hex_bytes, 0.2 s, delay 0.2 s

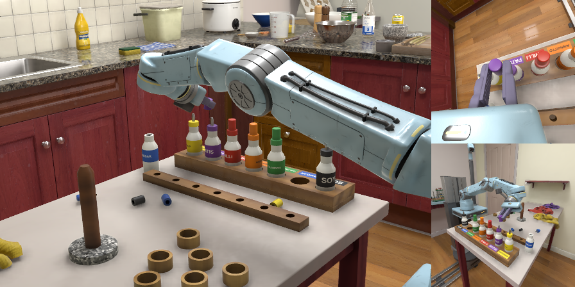R -25 324 1314, 54 52 66, 69 17 -70, 18. Camera 506, -1 31 95, 100 3 0

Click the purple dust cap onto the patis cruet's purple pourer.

7D680E8227D483B754FFF
